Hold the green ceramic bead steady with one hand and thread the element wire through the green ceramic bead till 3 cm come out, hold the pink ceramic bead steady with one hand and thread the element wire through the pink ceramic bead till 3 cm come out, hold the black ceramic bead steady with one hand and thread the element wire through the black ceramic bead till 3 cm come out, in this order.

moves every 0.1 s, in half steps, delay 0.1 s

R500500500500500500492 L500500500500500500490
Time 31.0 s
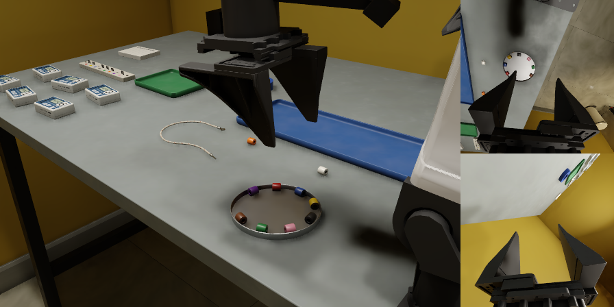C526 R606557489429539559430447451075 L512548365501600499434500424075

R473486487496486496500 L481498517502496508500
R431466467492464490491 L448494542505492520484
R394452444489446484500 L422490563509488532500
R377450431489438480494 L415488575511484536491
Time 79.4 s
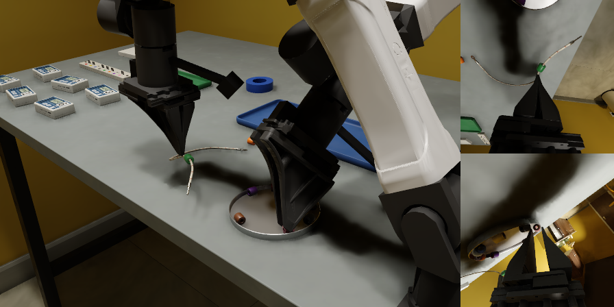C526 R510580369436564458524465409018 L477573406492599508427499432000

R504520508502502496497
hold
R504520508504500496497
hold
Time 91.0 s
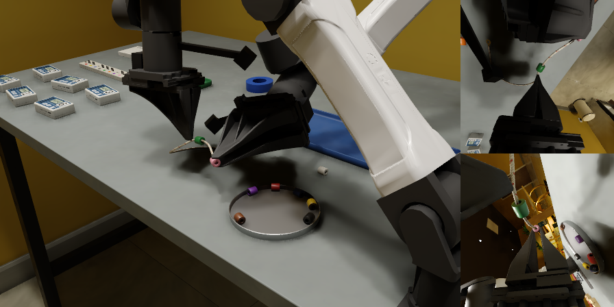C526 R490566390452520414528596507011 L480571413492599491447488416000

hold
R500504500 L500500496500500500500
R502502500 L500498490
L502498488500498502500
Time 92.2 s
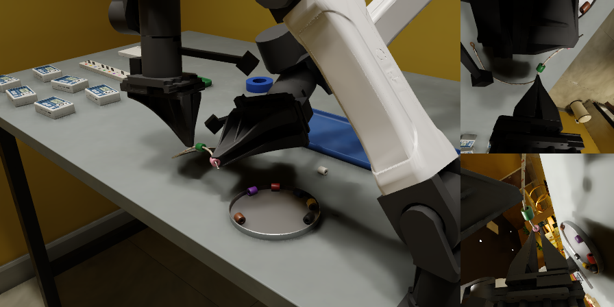C526 R490566390453520414528596507011 L480572408492599491450488414000

L515502479500522502500
L515502477500526502500
L517502479500530502500
L519502479500534500500
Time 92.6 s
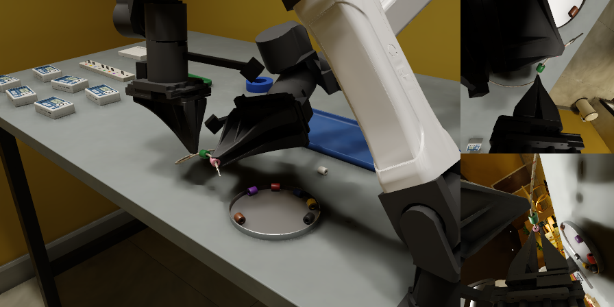C526 R490566390453520414528596507011 L483572404491599491441488420000

L519502479500536500500
R500508502498500498500 L519502477502536500500
R502512502496500496500 L517502479502534500500
R502510502494500496500 L515502481502528500500
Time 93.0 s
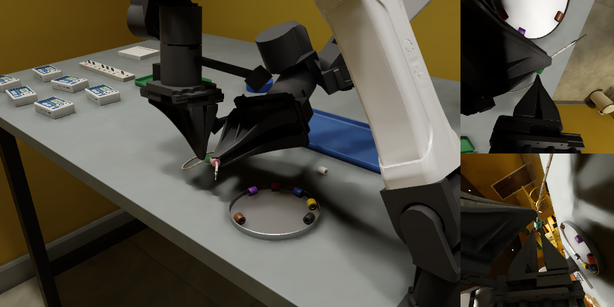C526 R490566390453520414529596506011 L486573400490599493426488434000

R500508502 L511500486500522500500
hold
R498504504498502500500 L508500494
R498504506
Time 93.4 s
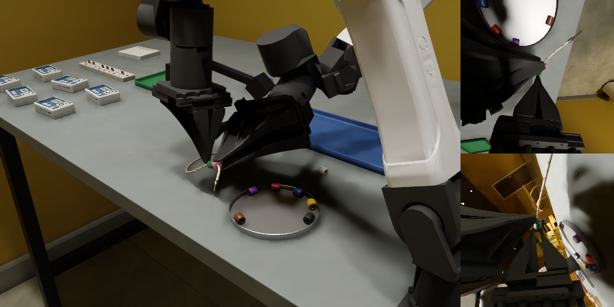C526 R490567389453519414530595504011 L487573398488599496418488444000

hold
hold
hold
hold
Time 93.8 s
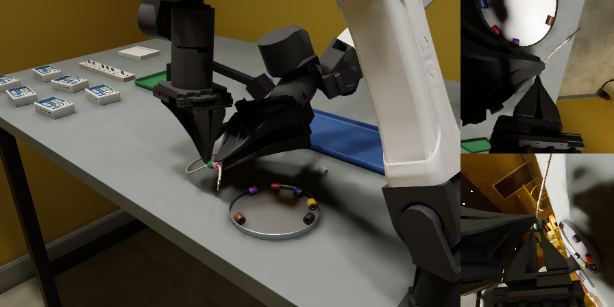C526 R491567389453518414530595504011 L487573398488599496418488444000

hold
hold
hold
hold
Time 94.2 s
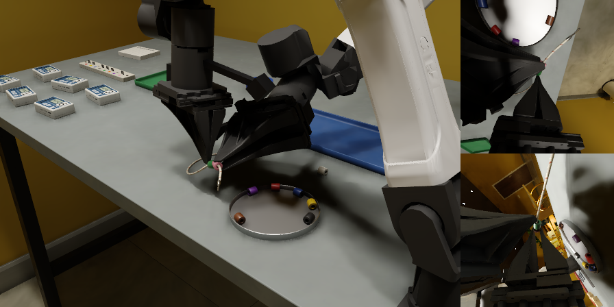C526 R491567389453518414530595504011 L487573398488599496418488444000

hold
hold
hold
hold
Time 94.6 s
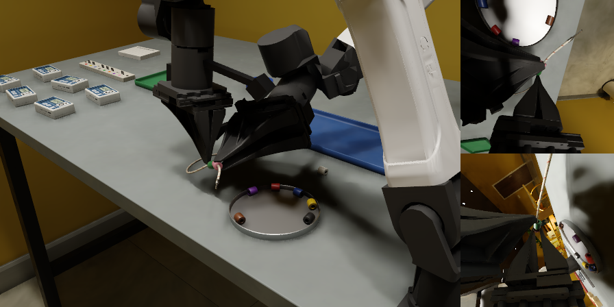C526 R491567389453518413530595504011 L487573398488599496418488444000

L506498496
hold
hold
L506498496500502498500
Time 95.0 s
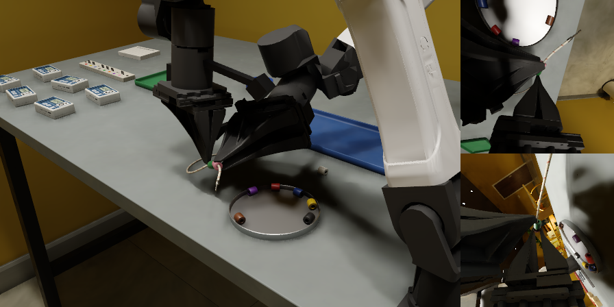C526 R491567389453518413530595504011 L487573398488599496418488444000

hold
hold
hold
hold
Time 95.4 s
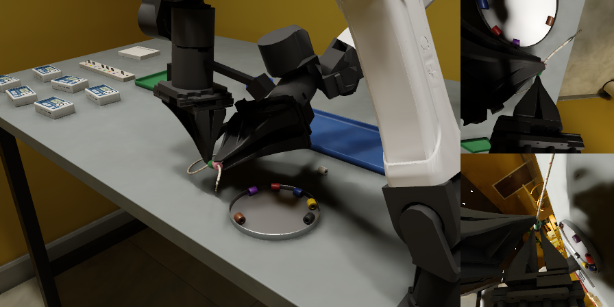C526 R491567389453518413530595504011 L488573398489599496418488445000

hold
hold
hold
hold
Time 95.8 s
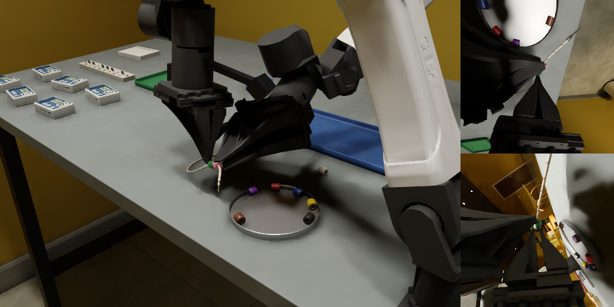C526 R491567389453518413530595504011 L488573398489599496418488445000

hold
hold
hold
hold
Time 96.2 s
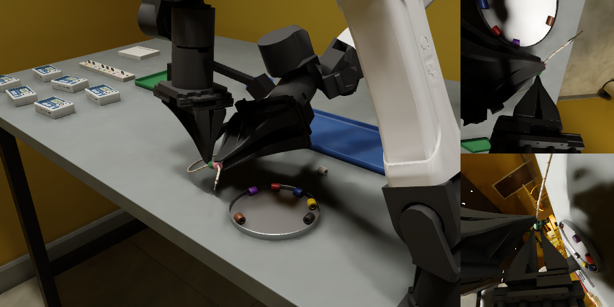C526 R491567389453518413530595504011 L488573398489599496418488445000

hold
hold
hold
hold
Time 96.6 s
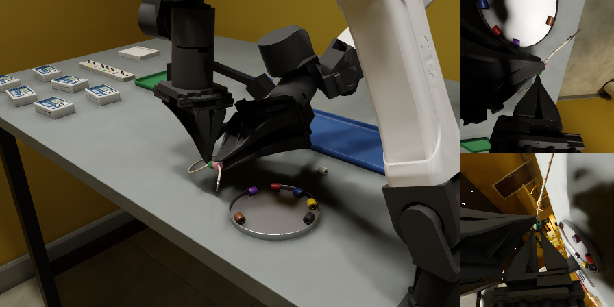C526 R491567389453518413530595504011 L488573398488599496418488445000

hold
hold
hold
hold
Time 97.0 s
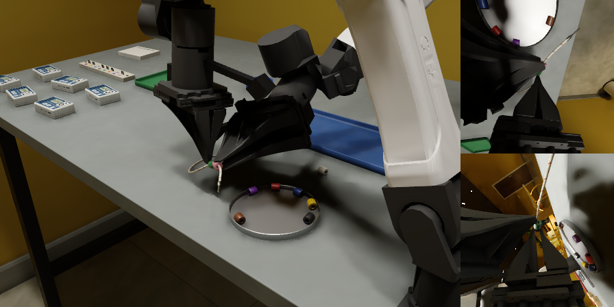C526 R491567389453518413530595504011 L488573398488599496418488445000

hold
hold
hold
hold
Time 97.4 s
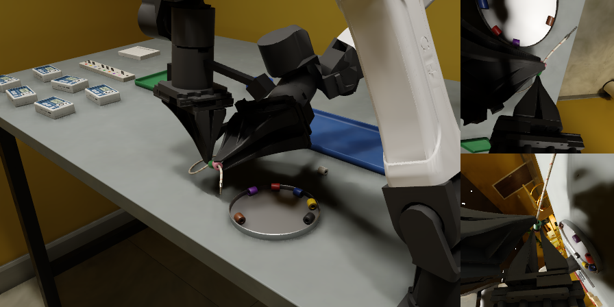C526 R491567389453518413530595504011 L488573398489599496418488445000

hold
hold
hold
hold
hold
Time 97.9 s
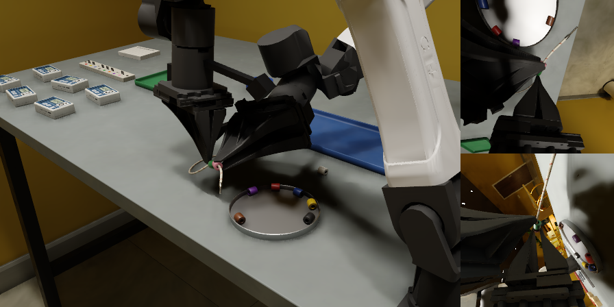C526 R491567389453518413530595504011 L488573398489599496418488445000

hold
hold
hold
hold
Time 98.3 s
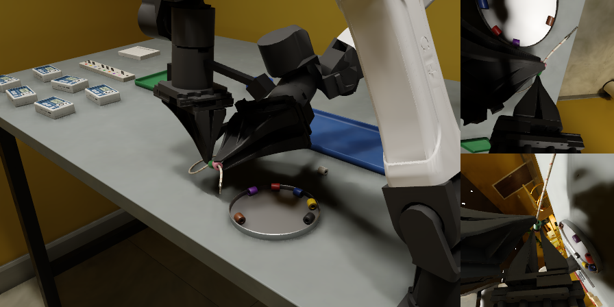C526 R491567389453518413530595504011 L488573398489599496418488445000

hold
hold
hold
hold
hold
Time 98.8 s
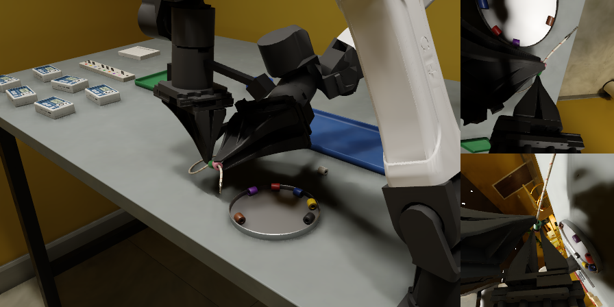C526 R491567389453518413530595504011 L488573398489599496418488445000

hold
hold
hold
hold
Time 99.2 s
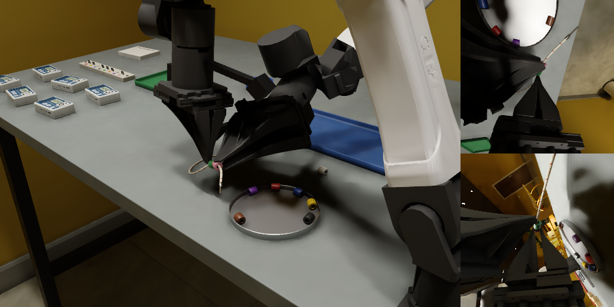C526 R491567389453518413530595504011 L488573398489599496418488445000

hold
hold
hold
hold
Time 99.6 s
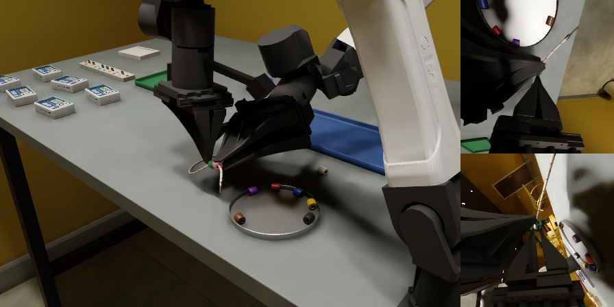C526 R491567389453518413530595504011 L488573398489599496418488445000

hold
hold
hold
hold
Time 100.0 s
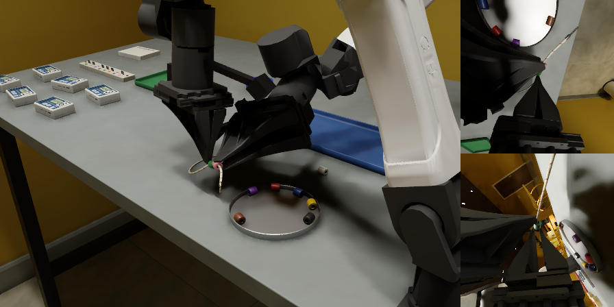C526 R491567389453518413530595504011 L488573398489599496418488445000

hold
hold
hold
hold
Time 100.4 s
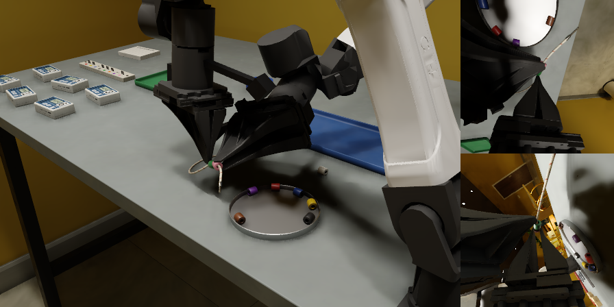C526 R491567389453518413530595504011 L488573398489599496418488445000

hold
hold
hold
hold
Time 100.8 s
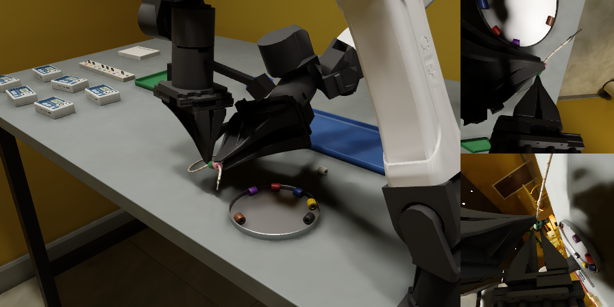C526 R491567389453518413530595504011 L488573398489599496418488445000

hold
hold
hold
hold
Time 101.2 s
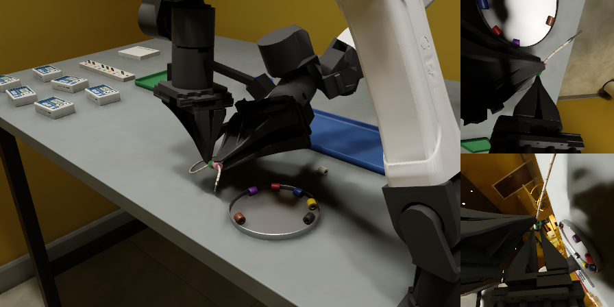C526 R491567389453518413530595504011 L488573398489599496418488445000

hold
hold
hold
hold
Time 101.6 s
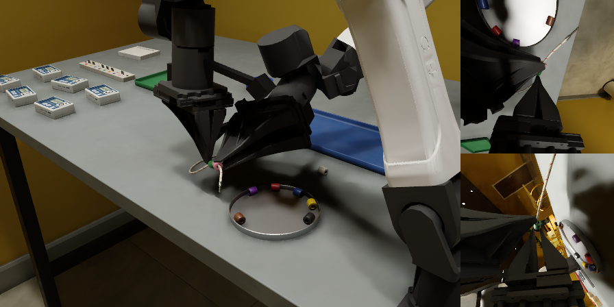C526 R491567389453518413530595504011 L488573398489599496418488445000

hold
hold
hold
hold
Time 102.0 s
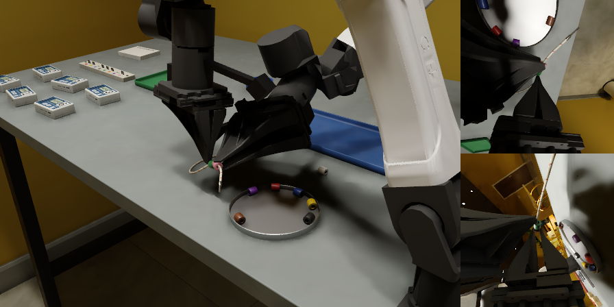C526 R491567389453518413530595504011 L488573398489599496418488445000

hold
hold
hold
hold
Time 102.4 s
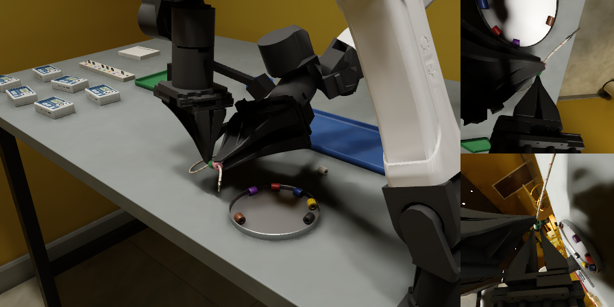C526 R491567389453518413530595504011 L488573398489599496418488445000

hold
hold
hold
hold
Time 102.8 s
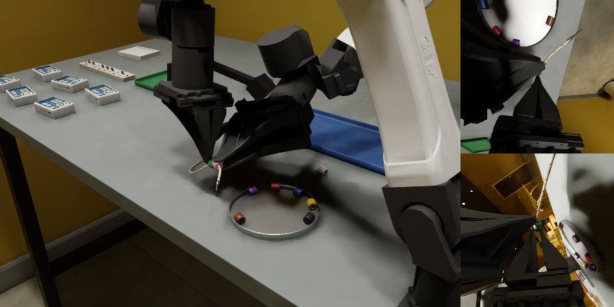C526 R491567389453518413530595504011 L488573398489599496418488445000

hold
hold
hold
hold
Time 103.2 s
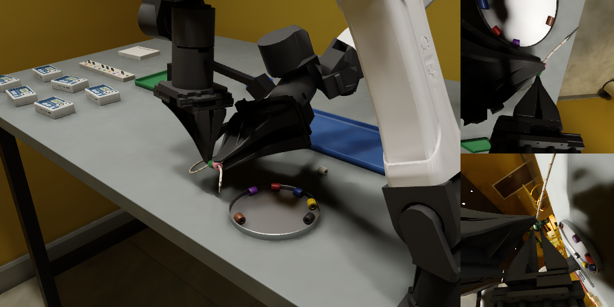C526 R491567389453518413530595504011 L488573398489599496418488445000

hold
hold
hold
hold
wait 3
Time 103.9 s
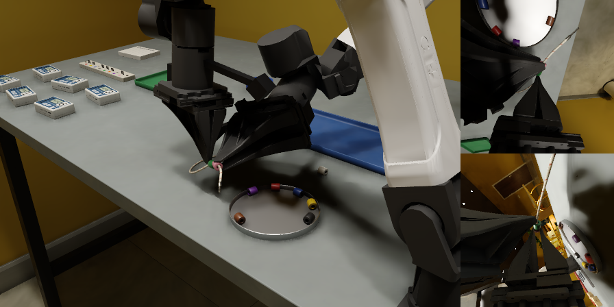C526 R491567389453518413530595504011 L488573398489599496418488445000

hold
hold
hold
hold
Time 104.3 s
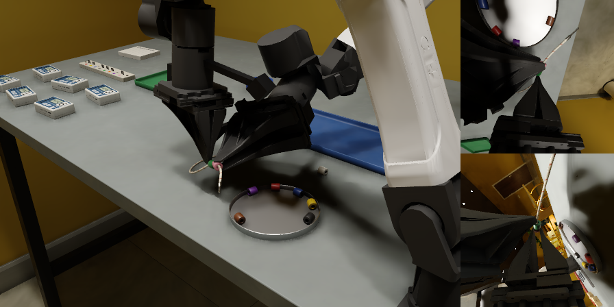C526 R491567389453518413530595504011 L488573398489599496418488445000

hold
hold
hold
hold
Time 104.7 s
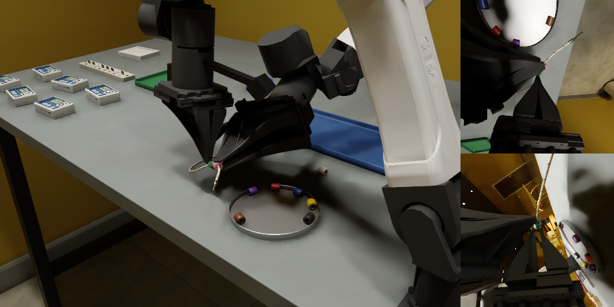C526 R491567389453518413530595504011 L488573398489599496418488445000

hold
hold
hold
hold
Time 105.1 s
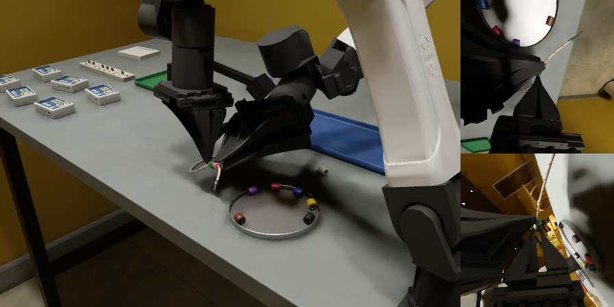C526 R491567389453518413530595504011 L488573398489599496418488445000

hold
hold
hold
hold
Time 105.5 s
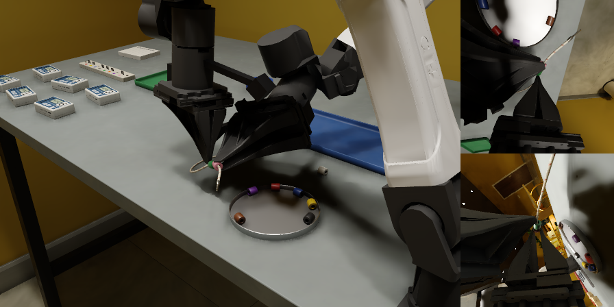C526 R491567389453518413530595504011 L488573398489599496418488445000

hold
hold
hold
hold
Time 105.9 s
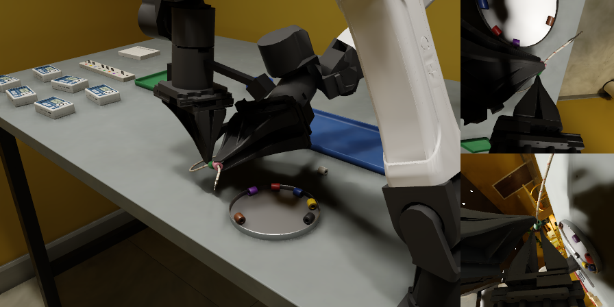C526 R491567389453518413530595504011 L488573398489599496418488445000

hold
hold
hold
hold
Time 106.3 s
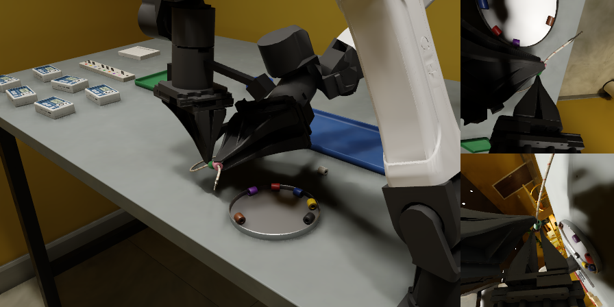C526 R491567389453518413530595504011 L488573398489599496418488445000

hold
hold
hold
hold
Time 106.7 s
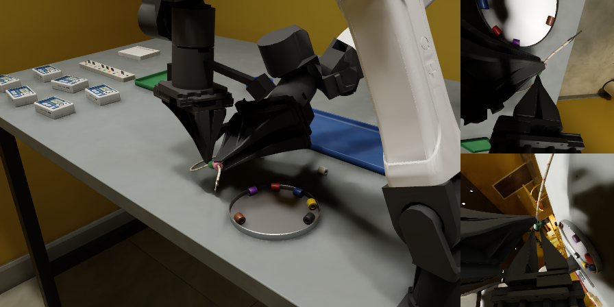C526 R491567389453518413530595504011 L488573398488599496418488445000

hold
hold
hold
R498502502500500500506
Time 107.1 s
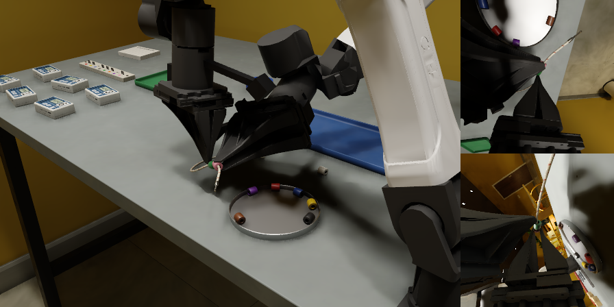C526 R491567389453518413530595504011 L488573398488599496418488445000

R500502500500500500512
R500502502 L504500496
R498502506
R500498512500502502500
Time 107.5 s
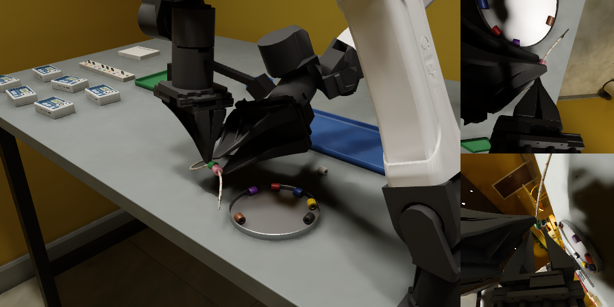C526 R491567389454518413530595504023 L487573398488599496418488444000

R506492512
R511488520500500502500 L504500498498498498500
R513480526 L502500500496496496500
R517468533 L498500504496492498500
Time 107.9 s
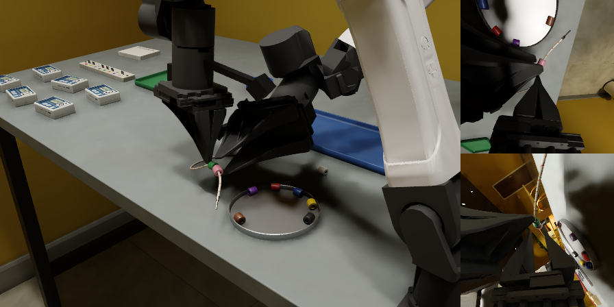C526 R492568391453518414531595504023 L488573398489599496418488445000

R525460535498500498500 L494500512498492500500
R535464517495504478500 L491498516498488500500
R544476490490510454503 L489496522498484500500
R549486480488516438500 L487496527498480500500
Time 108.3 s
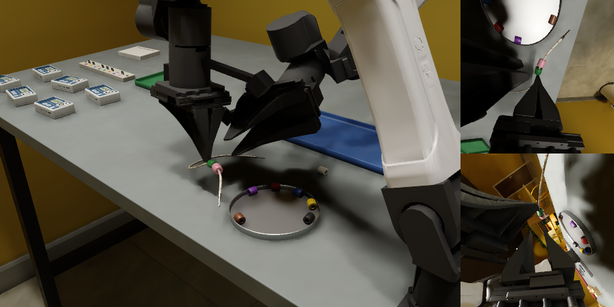C526 R496563395454519413534594503023 L487573400490599494420488441000

R557494472485518433504 L487496527498478500500
R565494469487518432500 L487496529500478500500
R571492471487518432500 L487496531500478500500
R569488471489520432500 L487496531498478500500
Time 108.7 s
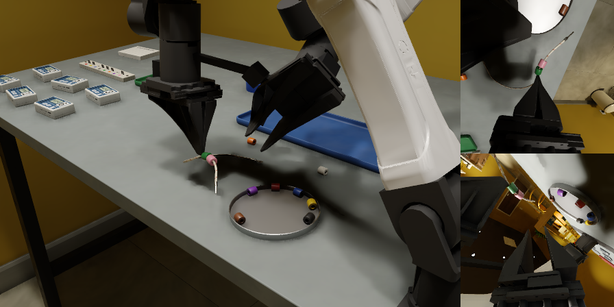C526 R504561391455530416566575491027 L485573404491599492429488431000

R561488472489522434500 L485496529498478500500
R543504472491524434500 L485496525498478500500
R527520473493526434503 L487496521498480500500
R513526473495528436500 L489498516498482498500
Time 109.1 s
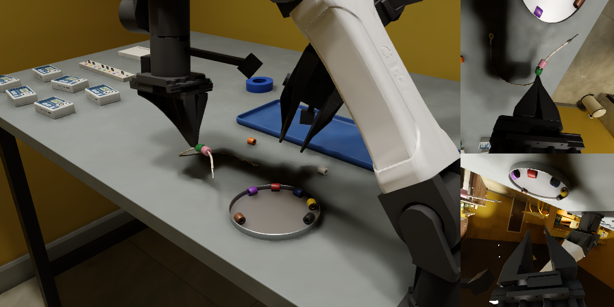C526 R515561386459543419588542477027 L482572409491599491439488422000

R505534472495530436500 L493500514498486498500
R503542470497530434500 L494500510498488500500
R505546470499532434500 L494500506
R509544476502530440500
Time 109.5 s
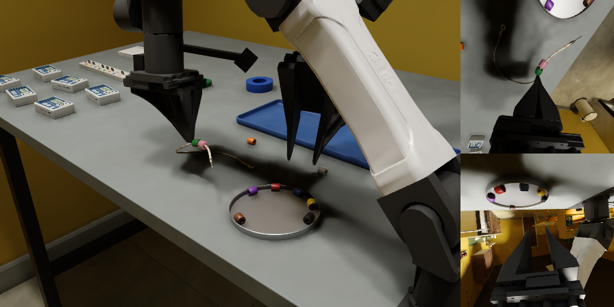C526 R517566382464555424592506461030 L481571412492599490446487417000

R513538479502528448500 L496500502500498500500
R511528486500522460500 L498502500
R508520490501516474500
R504512496501508486500
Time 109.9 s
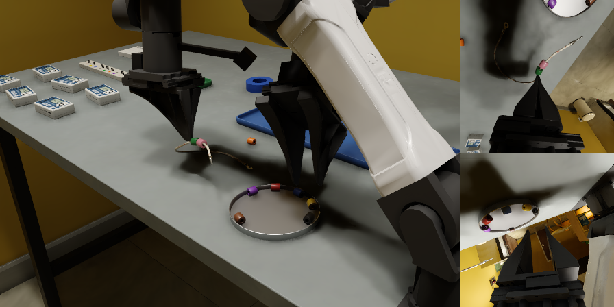C526 R518572378472565430582478447030 L480571412492599490447487416000

hold
hold
R502504496
hold
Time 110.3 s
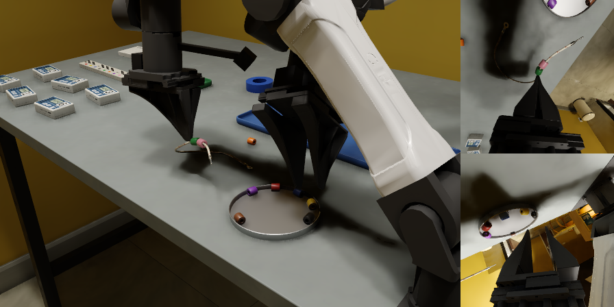C526 R519573378473567431579474444030 L480571412492599490447487416000

hold
hold
hold
hold
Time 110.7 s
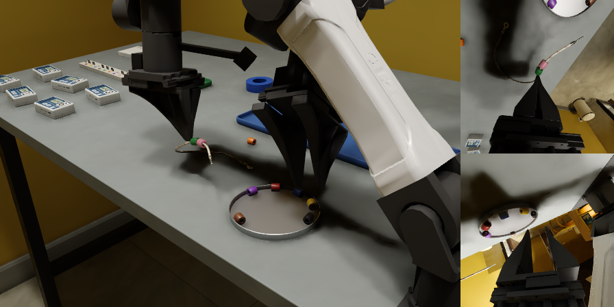C526 R519572378473567431579474444030 L480571412492599490447487416000

hold
hold
hold
hold
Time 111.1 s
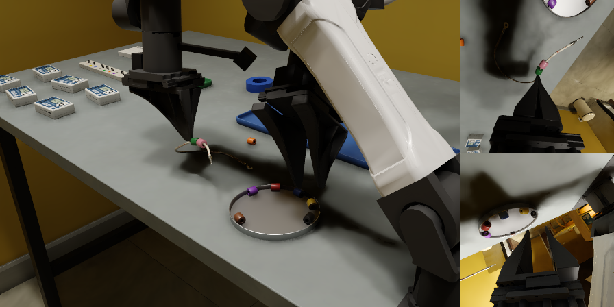C526 R519572378473567431579474444030 L480571412492599490447487416000

hold
hold
hold
hold
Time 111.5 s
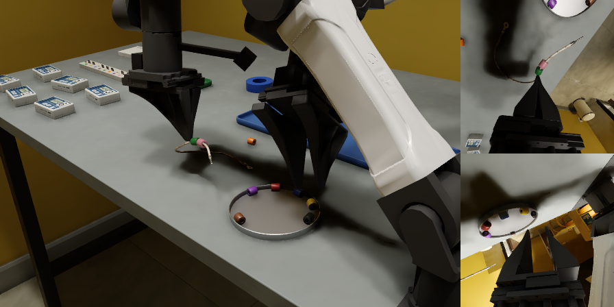C526 R519572378473567431579474444030 L480571412492599490447487416000

hold
hold
hold
hold
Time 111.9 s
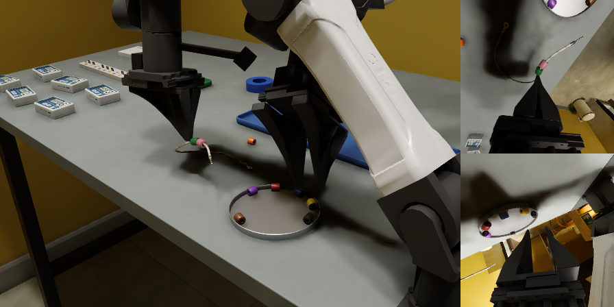C526 R519572378473567431579474444030 L480571412492599490447487416000

hold
hold
hold
hold
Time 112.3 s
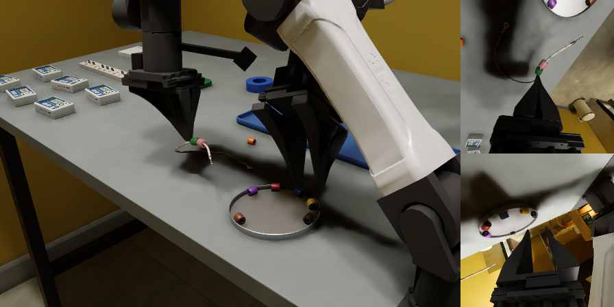C526 R519572378473567431579474444030 L480571412492599490447487416000

hold
hold
hold
hold
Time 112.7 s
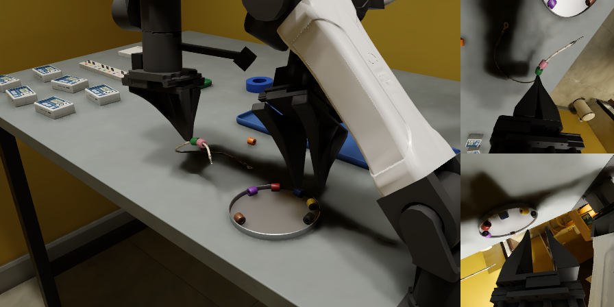C526 R519572378473567431579474444030 L480571412492599490447487416000

hold
hold
hold
hold
